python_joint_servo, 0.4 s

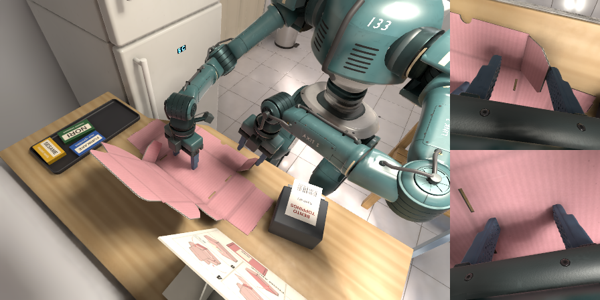R joints 52 14 -50 71 44 -99 23, 540 -108 15, 3 1 -100, -27 96 0, 70. L joints 77 27 -92 111 73 -75 101, 386 14 69, 6 -20 -98, -27 94 -21, 60. Torso joints 467. Base. Camera 728 333 647, -39 -50 -78, -83 56 6
right.servo_j([0.902, 0.241, -0.872, 1.238, 0.776, -1.721, 0.408])
right.gripper.move(0.070)
left.servo_j([1.338, 0.470, -1.613, 1.934, 1.281, -1.302, 1.768])
left.gripper.move(0.060)
torso.move(0.467)
base.move(0.000, 0.000, 0.000)

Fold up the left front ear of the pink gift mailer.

right.servo_j([0.886, 0.236, -0.879, 1.210, 0.771, -1.684, 0.393])
left.servo_j([1.206, 0.728, -1.605, 2.075, 1.153, -1.056, 1.672])
torso.move(0.466)
